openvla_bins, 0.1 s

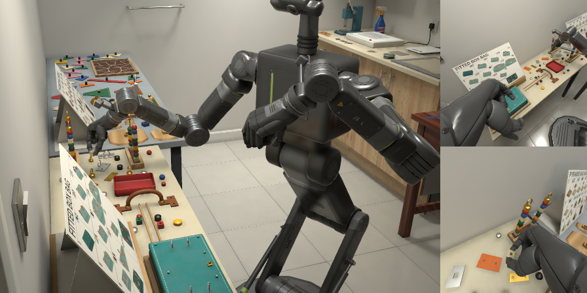R -445 15 1696, -19 98 5, -79 -19 58, 5, tips 15 32 124, 16 60 125, 7 45 63, -10 41 57, -22 42 51. L 99 -9 1134, -1 68 73, 100 -4 5, 29, tips 15 -16 124, 15 -78 125, 6 -44 74, -10 -41 66, -22 -39 59. Base. Camera 826, 1 -91 -41

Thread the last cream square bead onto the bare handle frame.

134 112 141 128 108 119 0 128 128 128 128 128 128 128 128 128 127 129 127 128 128 128 128 128 128 128 128 128 78 128 128 128 128 128 128 128 128 128 128 128 128 128 128 128 128 128 128
